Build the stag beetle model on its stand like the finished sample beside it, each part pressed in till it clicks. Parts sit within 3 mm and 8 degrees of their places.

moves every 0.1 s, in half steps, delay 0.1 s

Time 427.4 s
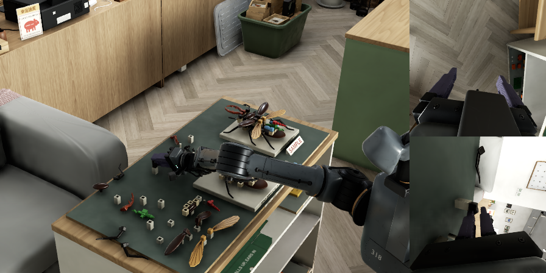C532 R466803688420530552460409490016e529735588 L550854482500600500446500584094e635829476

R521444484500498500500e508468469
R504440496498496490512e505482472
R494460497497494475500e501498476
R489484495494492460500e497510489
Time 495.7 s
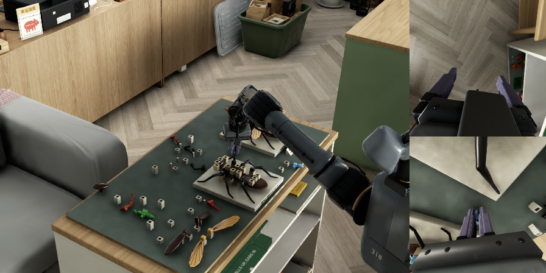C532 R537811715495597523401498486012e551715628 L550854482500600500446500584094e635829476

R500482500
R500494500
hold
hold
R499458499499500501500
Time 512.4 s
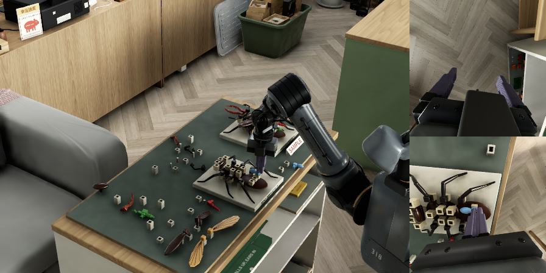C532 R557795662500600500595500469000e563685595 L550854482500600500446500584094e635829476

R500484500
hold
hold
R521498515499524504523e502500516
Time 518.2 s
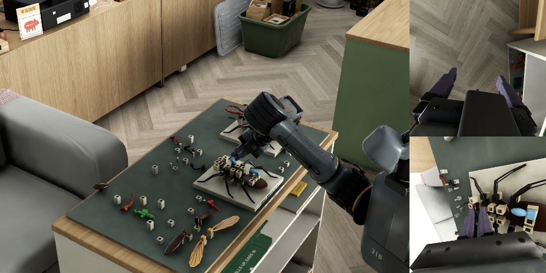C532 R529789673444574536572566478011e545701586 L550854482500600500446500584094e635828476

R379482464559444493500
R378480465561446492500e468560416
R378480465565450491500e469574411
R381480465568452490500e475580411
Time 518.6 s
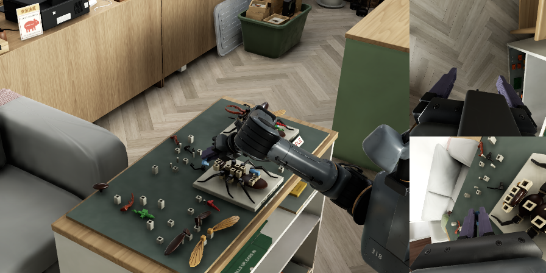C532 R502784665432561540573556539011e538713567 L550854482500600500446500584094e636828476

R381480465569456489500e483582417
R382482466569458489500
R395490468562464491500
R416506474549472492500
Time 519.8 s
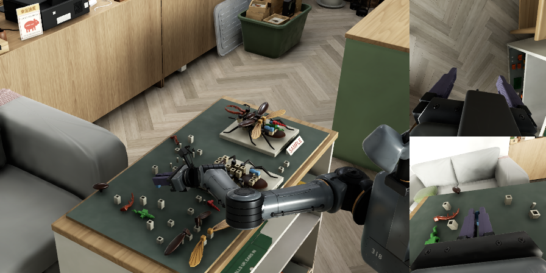C532 R467804654419539543547500588011e532748551 L550854482500600500446500584094e636828476

R500516500
hold
hold
hold
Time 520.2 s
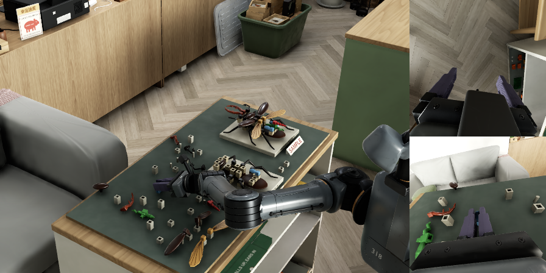C532 R467807654419539543547500588011e532748551 L550854482500600500446500584094e636828476

R501502499500500500510
hold
hold
hold
R500502500
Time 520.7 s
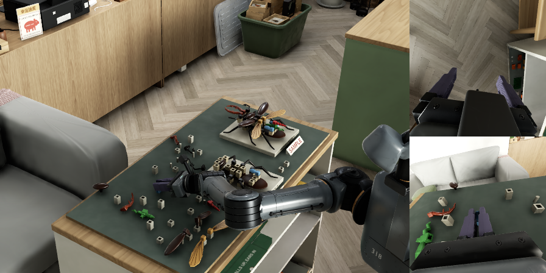C532 R467808654418539543547500588021e532748551 L550854482500600500446500584094e636828476

hold
R508494497
R524486487
R532480481
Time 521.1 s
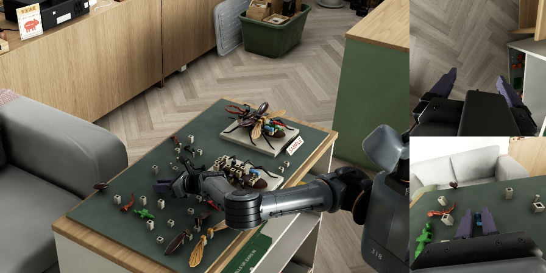C532 R469807654418539543547500588021e533748549 L550854482500600500446500584094e635828476

R531474483
R521460490
R508444497
R500450500
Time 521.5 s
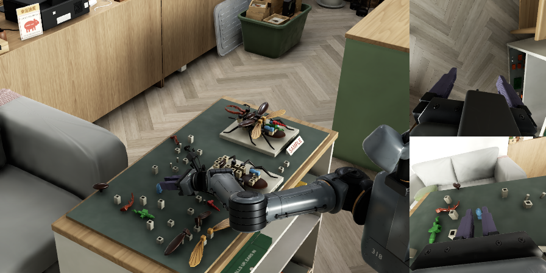C532 R474799651419539543547500588021e536744545 L550854482500600500446500584094e635828476

R500476500
hold
hold
hold
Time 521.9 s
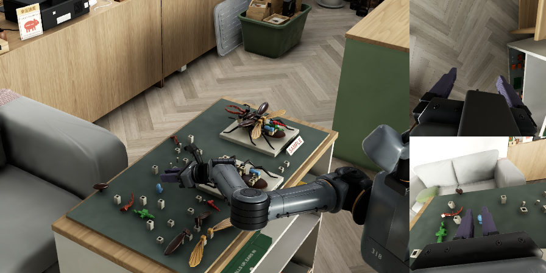C532 R474794651419539543547500588021e536743545 L550854482500600500446500584094e636828476

R492504503494522497500
R487506504487546496500
R487504499484556496500
R489504497484556496500
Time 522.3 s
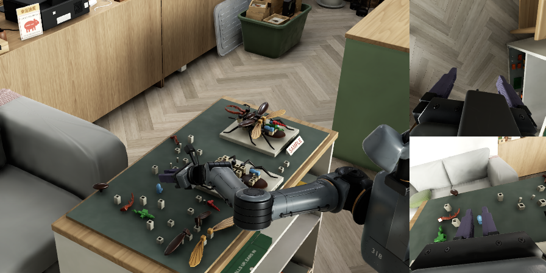C532 R473795651430544557565504576021e539739540 L550854482500600500446500584094e636828476

R490504499486556495500
R490504502486556495500
R490504499486556495500
R493506496486556495500
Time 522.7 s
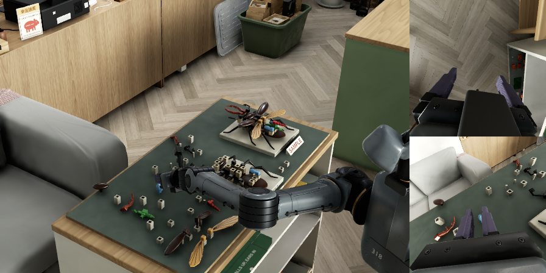C532 R470797651460553575590508542021e540736541 L550854482500600500446500584094e636828476

R493506493486554495500
R493506493484554493500
R493506493484556493500
R491504494486556495500
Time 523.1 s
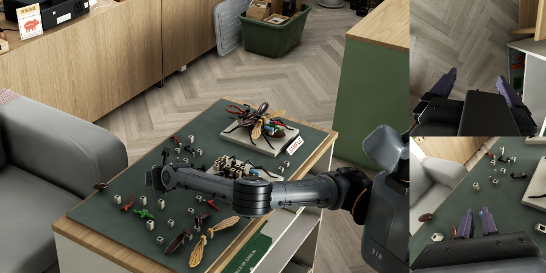C532 R468798649495563577600507501021e534733554 L550854482500600500446500584094e636828476

R491506492486554495500
R493508490486550495500
R497524492490536496500
R499538496494520497500
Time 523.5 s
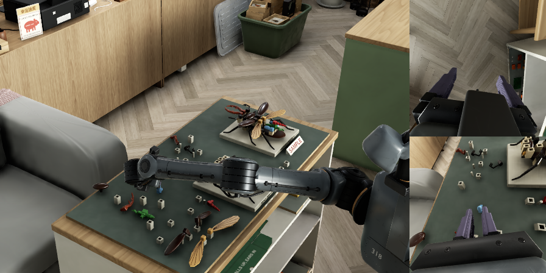C532 R467799648524570568594502465021e530733570 L550854482500600500446500584094e636828476

R500530497497508500500
hold
hold
hold
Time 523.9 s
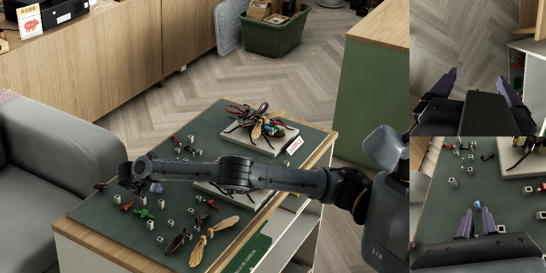C532 R467805647530571563590500456021e528737577 L550854482500600500446500584094e636828476

R503512508501502499500
R507524518
R510526524501502499500
R510522521
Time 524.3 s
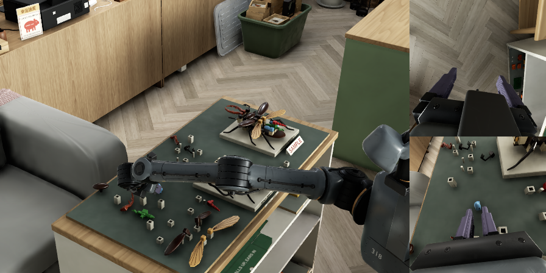C532 R467808650531571563590500456021e527740579 L550854482500600500446500584094e636828476

R507518515
R504510507
R503504503
hold
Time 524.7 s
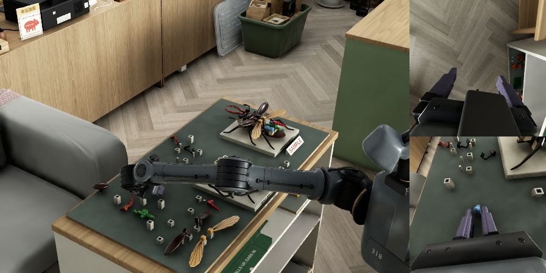C532 R469811652532570563589500455021e527741579 L550854482500600500446500584094e636828476

hold
R499500499500500500479
hold
R500500500
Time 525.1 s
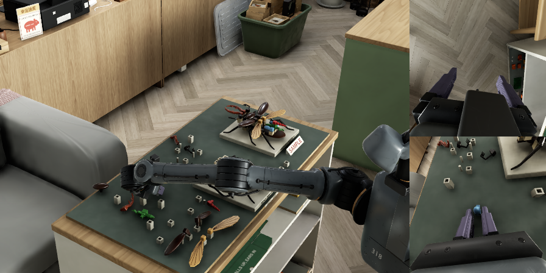C532 R469811652532570563589500455017e527741579 L550854482500600500446500584094e636828476

hold
hold
R500492500
R500484500
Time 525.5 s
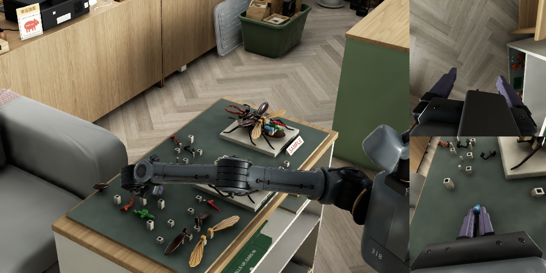C532 R469810653532570563589500455013e527741579 L550854482500600500446500584094e636828476

R499476501
R499472501
R500480500
hold
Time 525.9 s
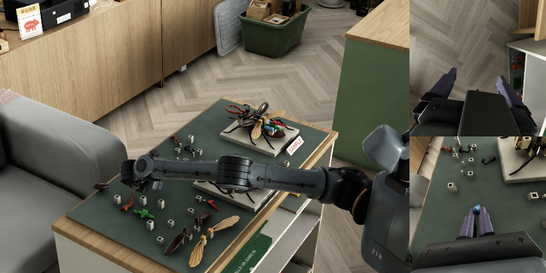C532 R469805653532571563589500455013e528738579 L550854482500600500446500584094e636828476

hold
hold
R533490501480490486500
R565478502460482472500
R576474504453478468500
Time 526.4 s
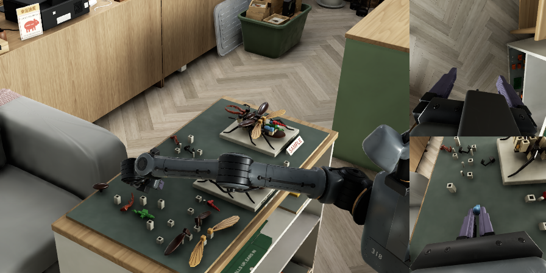C532 R474804653534574558591489461013e529731580 L550854482500600500446500584094e636828476

R578474506451478470500
R578472503451478472500
R579470502452476475500
R578470503449476478500
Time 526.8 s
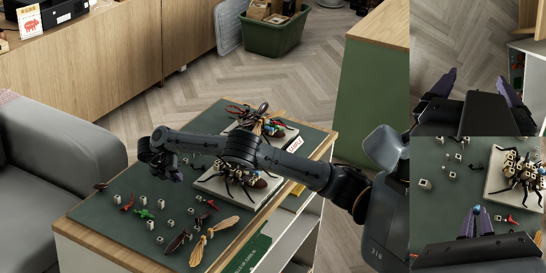C532 R491798653543583536590459487013e535717587 L550854482500600500446500584094e636828476

R576472502449476481500
R578470503449474484500
R576470502447474485500
R576470502446474490500
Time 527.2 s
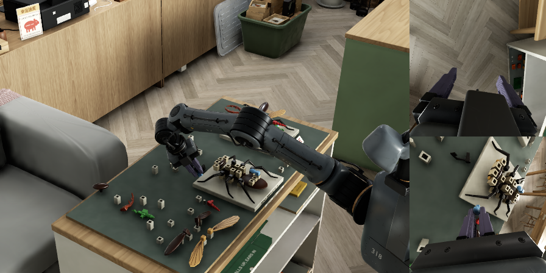C532 R508791654549586512583449523013e542707599 L550854482500600500446500584094e636828476

R576468502446474492500
R575468503446476495500
R575470503445476499500
R575470503445476502500
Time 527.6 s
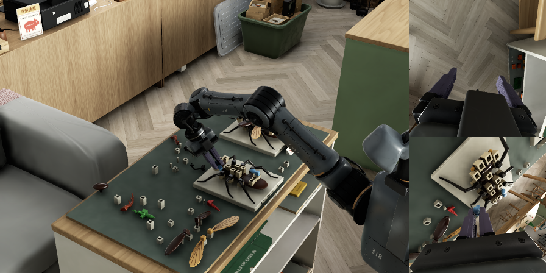C532 R524784654553583486573463557013e554700614 L550854482500600500446500584094e636828476

R572470503448478505500
R559476502458482506500e567486563
R545482502466486506500e547482526
R538484501470488505500e528474491
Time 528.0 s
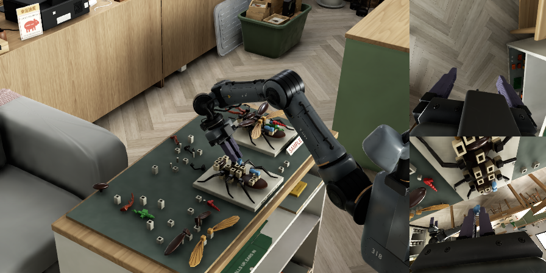C532 R539778655554577466563490577013e568696627 L551854482500600500446500584094e636828476

R535490501473490505500e512476479
R535506501475490506500e503488486
R527526501482490505500e493504499
R514548503490494502500e479518507
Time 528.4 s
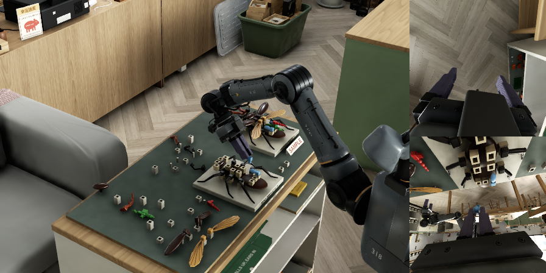C532 R547778655554571454558509581013e569693625 L550854482500600500446500584094e635828476

R504564501e473526510
R500568500
R499556499
R500528500
